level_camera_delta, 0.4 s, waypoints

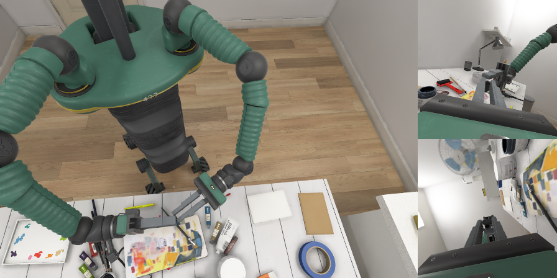R -85 680 63, 100 0 10, 0 100 1, 26. L -68 679 80, -79 0 -61, -61 0 79, 14. Base. Camera 1590, 3 89 45, 100 -3 0

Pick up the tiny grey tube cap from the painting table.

R497499498499501502500 L519500515501500501497 B500500500
